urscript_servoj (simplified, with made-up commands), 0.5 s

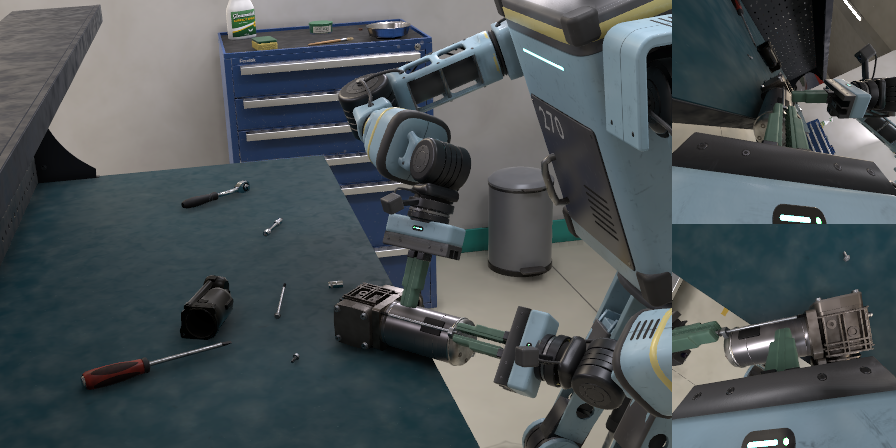R joints 90 10 -98 113 -134 75 62, 373 83 86, 32 30 -90, 71 -70 2, 0. L joints 13 66 -59 120 -123 -35 25, 316 183 67, 70 -71 1, -46 -44 77, 7. Torso joints 467. Base. Camera 655 1385 697, -13 -93 -34, -99 15 -5
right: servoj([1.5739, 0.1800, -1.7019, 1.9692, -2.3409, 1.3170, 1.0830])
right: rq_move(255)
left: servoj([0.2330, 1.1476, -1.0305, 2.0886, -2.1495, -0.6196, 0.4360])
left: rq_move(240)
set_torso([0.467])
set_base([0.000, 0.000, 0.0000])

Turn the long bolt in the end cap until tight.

right: servoj([1.5633, 0.1764, -1.7130, 1.9500, -2.3451, 1.3056, 1.0770])
left: servoj([0.1658, 1.1294, -0.9478, 2.0881, -2.2075, -0.5970, 0.1695])
left: rq_move(205)
